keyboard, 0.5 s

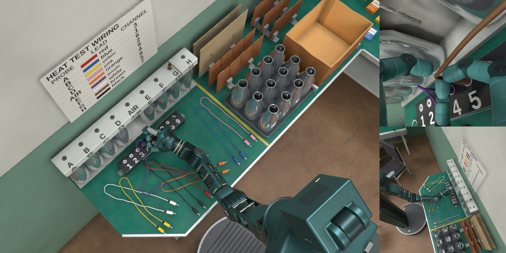R -174 1426 565, -78 45 44, 39 90 -21, 9, tips 0 -21 136, 8 4 133, -7 4 133. Base. Camera 1505, 1 92 39, 100 -1 0

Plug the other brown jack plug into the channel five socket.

> d18 r10 s11 l1 z23 thumb 0 -1 0 index 16 9 4 middle -17 10 4
